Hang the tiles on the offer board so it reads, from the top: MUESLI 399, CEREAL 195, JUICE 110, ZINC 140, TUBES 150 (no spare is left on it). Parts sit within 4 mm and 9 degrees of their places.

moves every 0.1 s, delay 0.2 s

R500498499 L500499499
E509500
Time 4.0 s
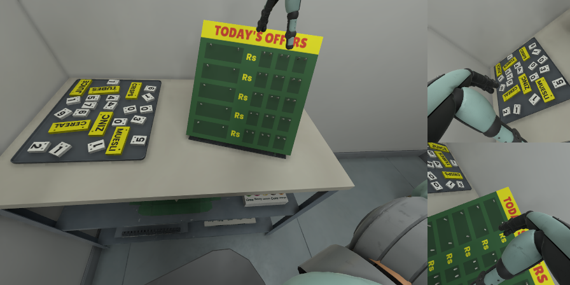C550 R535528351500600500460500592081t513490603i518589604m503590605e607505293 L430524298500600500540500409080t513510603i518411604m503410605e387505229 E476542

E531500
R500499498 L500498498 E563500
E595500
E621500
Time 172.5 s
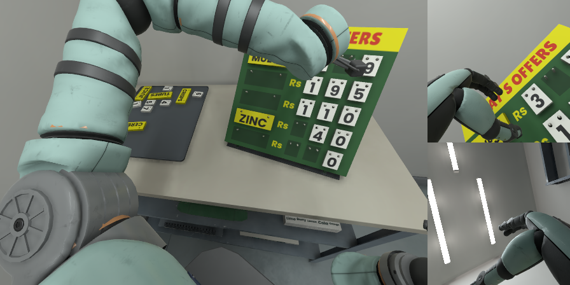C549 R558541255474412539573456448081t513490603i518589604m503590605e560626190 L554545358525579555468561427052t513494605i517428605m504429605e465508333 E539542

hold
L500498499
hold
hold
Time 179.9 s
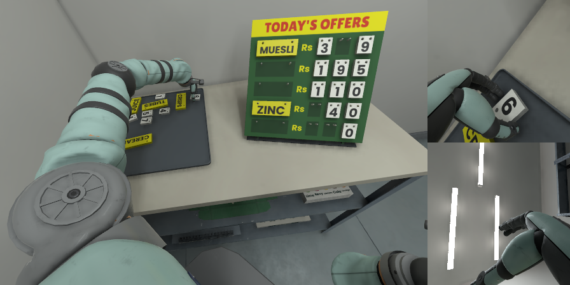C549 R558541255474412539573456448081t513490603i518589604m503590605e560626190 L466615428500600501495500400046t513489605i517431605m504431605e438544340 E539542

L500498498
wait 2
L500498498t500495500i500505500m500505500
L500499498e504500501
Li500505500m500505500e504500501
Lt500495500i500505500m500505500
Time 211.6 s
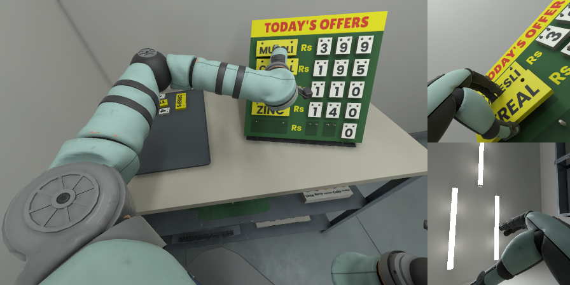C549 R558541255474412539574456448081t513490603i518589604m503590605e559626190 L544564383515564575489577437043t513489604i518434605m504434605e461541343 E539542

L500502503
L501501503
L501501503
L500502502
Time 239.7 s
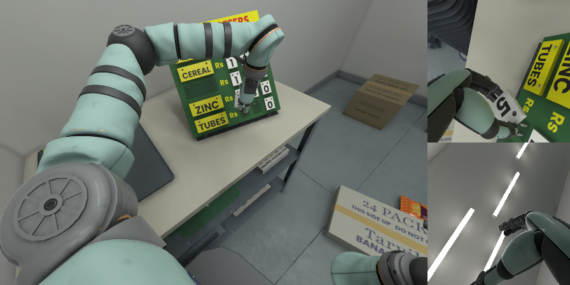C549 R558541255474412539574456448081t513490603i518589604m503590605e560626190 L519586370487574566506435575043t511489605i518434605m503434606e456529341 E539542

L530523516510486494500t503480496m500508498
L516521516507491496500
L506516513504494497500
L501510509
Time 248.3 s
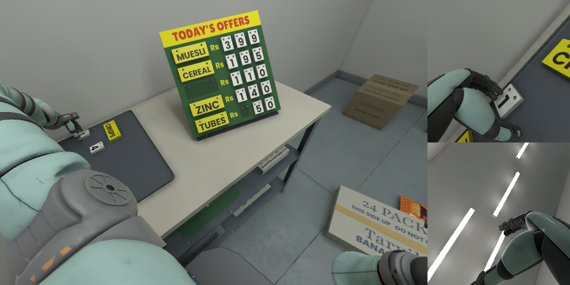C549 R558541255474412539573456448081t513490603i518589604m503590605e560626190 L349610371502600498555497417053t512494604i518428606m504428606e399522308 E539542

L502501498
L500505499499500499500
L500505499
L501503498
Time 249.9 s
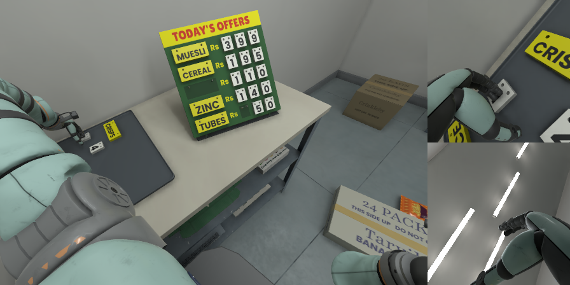C549 R558541255474412539573456448081t513490603i518589604m503590605e560626190 L354611364508599487555484418052t512494604i517429605m504428606e401518307 E539542

L490500512508500506500
L490501511508500505500
L494500506505500503500
hold
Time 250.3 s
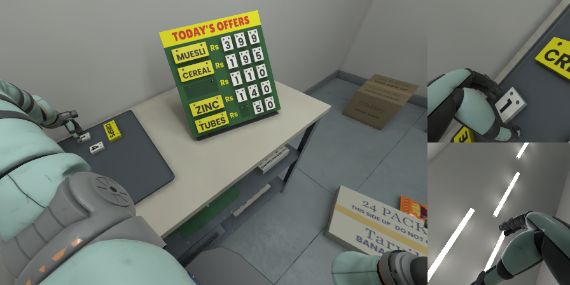C549 R558541255474412539573456448081t513490603i518589604m503590605e560626190 L351610369503600495555494417052t512493604i518429605m504428606e400520308 E539542

hold
hold
L500502499501500500500t500497500i500502501m500503500
L500506499502500501500t500495500i500504500m500502499
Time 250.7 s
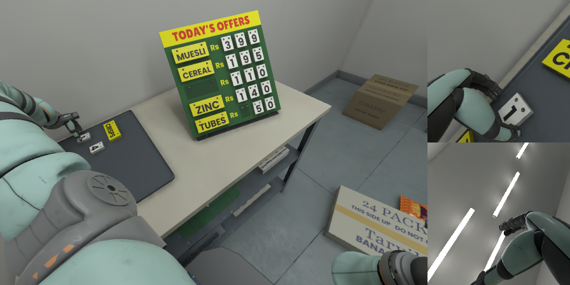C549 R558541255474412539573456448081t513490603i518589604m503590605e560626190 L349610371500600499556499417052t512493604i518429605m504428606e399521307 E539542

L501507499t500498500i500502500m500502500
L501506499t500495500i500504500m500502500
L500505499t500501500i500499500m500501500
L500503499t500501500
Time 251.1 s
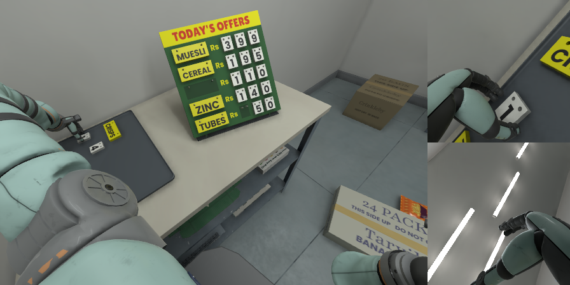C549 R558541255474412539573456448081t513490603i518589604m503590605e560626190 L349613371499600501555501417047t512490604i518431605m504430605e398523308 E539542

L500501498
Lt500501500
hold
hold
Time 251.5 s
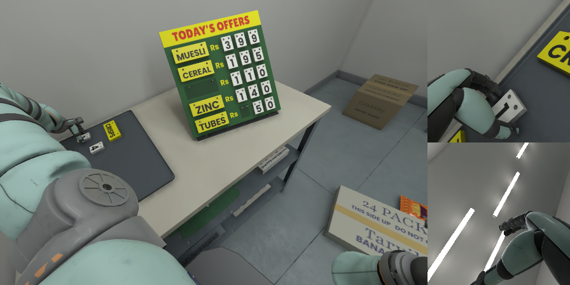C549 R558541255474412539573456448081t513490603i518589604m503590605e560626190 L349615371499600501555501417047t512490604i518431605m504431605e398524308 E539542

L501499499t500495500i500505500m500505500
hold
L500499499t500495500i500505500
Lt500496500i500505500m500505500
L500496499t500496500i500505500m500505500
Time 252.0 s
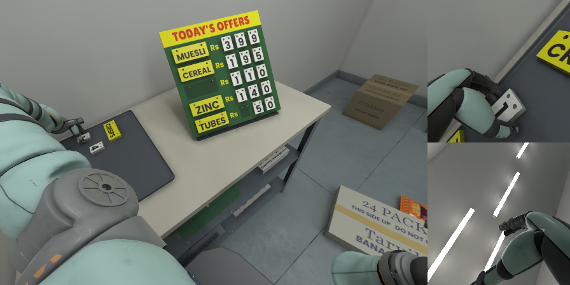C549 R558541255474412539573456448081t513490603i518589604m503590605e560626190 L349616371499600501556501417039t512487605i518435605m504435605e398525308 E539542

L500493499t500496500i500505500
L500489499t500497500i500501500m500501500
L501487498500501499500t501489498i500505499m500502499
L506486499498506499500t501482496i499509498m500504498
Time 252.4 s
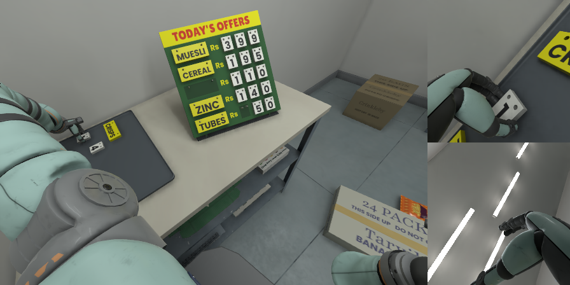C549 R558541255474412539573456448081t513490603i518589604m503590605e560626190 L349614371499600500555501417035t512486605i518438605m504439605e398523308 E539542

L512487500497511498500t502480495i499511497m500506498
L516487501495515498500t501480495i499513497m500508498e498496494
L521487502494519497500
L526487502493523496500t501481496
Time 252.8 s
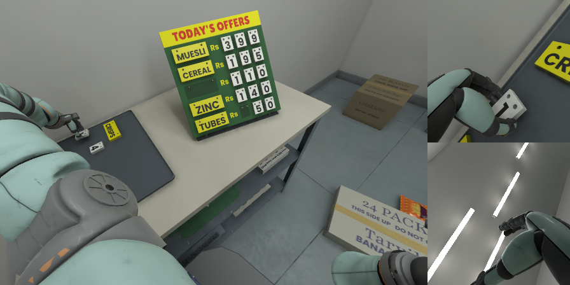C549 R558541255474412539573456448081t513490603i518589604m503590605e560626190 L352610371501600498548498412033t513484604i518438605m504438605e399521306 E539542

L530487502492526496500
L533487501491527496500
L535488501491527497500
L536489500491527497500
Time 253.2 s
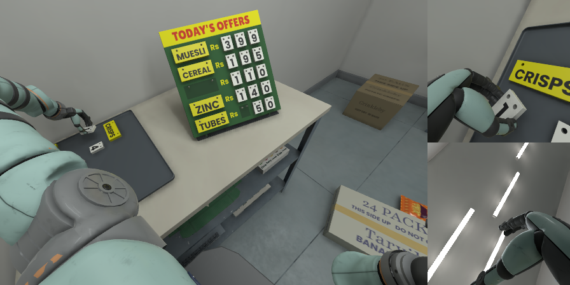C549 R558541255474412539573456448081t513490603i518589604m503590605e560626190 L363605372503599486515486402033t512484604i517439605m504439605e398519304 E539542

L537491499490527497500
L538493498490527497500
L539494497490527497500
L541495496490527498500
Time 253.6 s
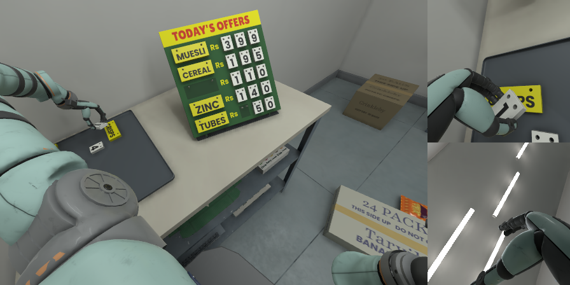C549 R558541255474412539574456448081t513490603i518589604m503590605e560626190 L380600372496595470470470409033t512484605i517439605m504439605e400518306 E539542

L542496495490527498500
L543496493490527498500
L543496492491527499500
L543495491491527500500
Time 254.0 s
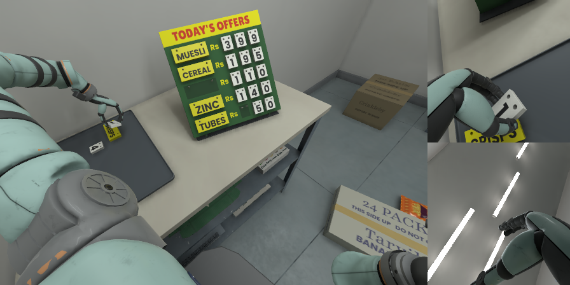C549 R558541255474412539574456448081t513490603i518589604m503590605e560626190 L395599371485591461439460431033t512484605i517439605m504439605e401520309 E539542

L544494489491527500500
L545494488491527501500
L545493487492527501500
L544492485492527501500
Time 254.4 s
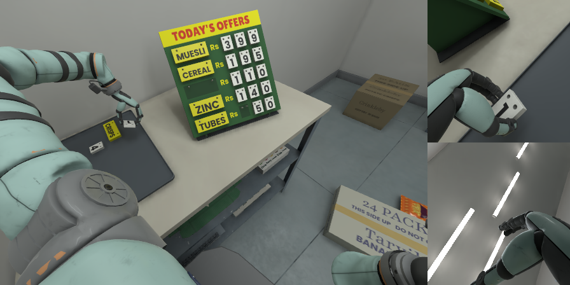C549 R558541255474412539574456448081t513490603i518589604m503590605e560626190 L414597367468585458418453468033t512484605i517439605m504439605e402523313 E539542

L544492484493527502500
L544492483493527503500
L544492482493527503500e515516519
L544493482494527502500
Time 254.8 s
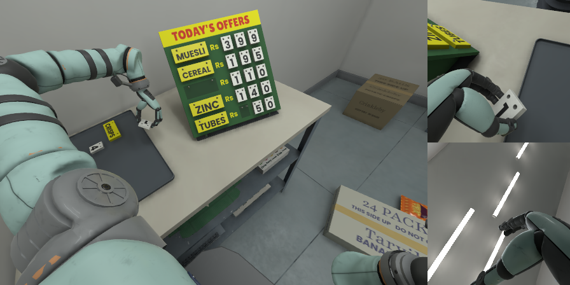C549 R558541255474412539574456448081t513490603i518589604m503590605e560626190 L433594361449579466414449510033t512484605i517439605m504439605e405529318 E539542

L544493483494528503500
L543493484494528503500
L543494486494527503500
L542496488494527503500
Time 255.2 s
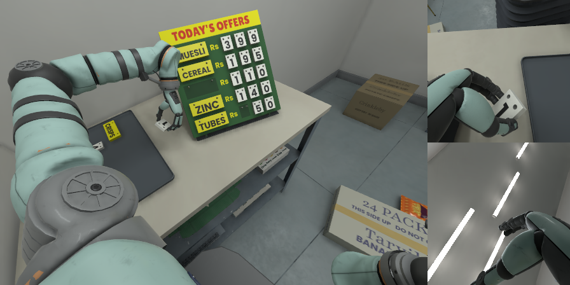C549 R558541255474412539574456448081t513490603i518589604m503590605e560626190 L452592355434574484430448550033t512484605i517439605m504439605e413536328 E539542

L541497491495527504500
L540498494495527504500
L538500497494527504500
L536502501494527505500e551489509
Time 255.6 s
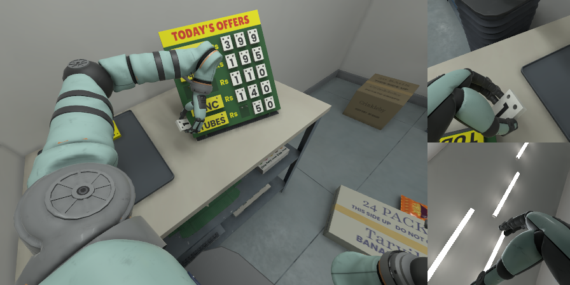C549 R558541255474412539574456448081t513490603i518589604m503590605e560626190 L471590351428569508461451578033t512484605i517439605m504439605e430541338 E539542

L534504504495528505500e552486505
L533504506495528505500e553486501
L532504508495527506500e553488497
L531503509495527507500
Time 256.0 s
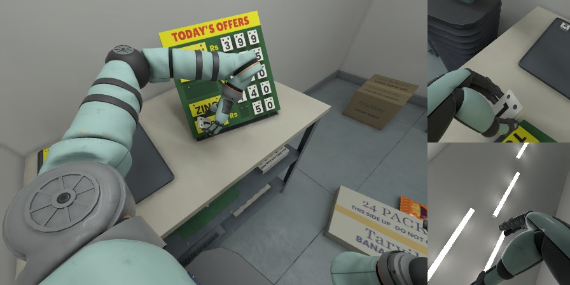C549 R558541255474411539574456448081t513490603i518589604m503590605e560626190 L489592354433566535506458591033t512484605i517439605m504439605e458535342 E539542

L530503510494527507500
L529504512494527507500
L529503513494527508500
L528504514493526509500
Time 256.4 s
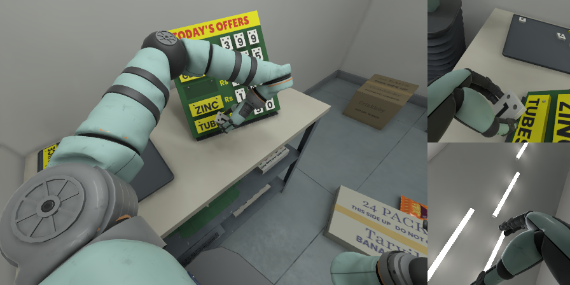C549 R558541255474411539574456448081t513490603i518589604m503590605e559626190 L503594359444563554547470583033t512484605i517439605m504439605e479532338 E539542

L526505516493526509500
L523505517494524508500
L519506516495522507500
L514507515495518506500
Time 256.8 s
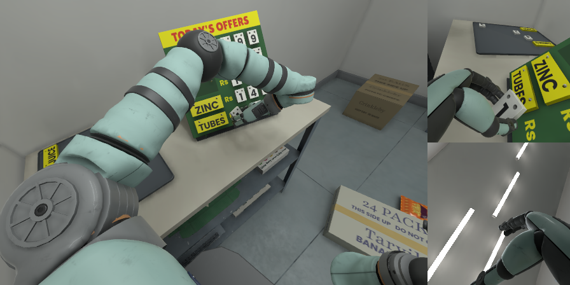C549 R558541255474411539574456448081t513490603i518589604m503590605e559626190 L515596366458563566576485563033t512484605i517439605m504439605e492532333 E539542

L510506513496514506500
L506505510498510504500
L504503507499506502500
L501501503499503501500
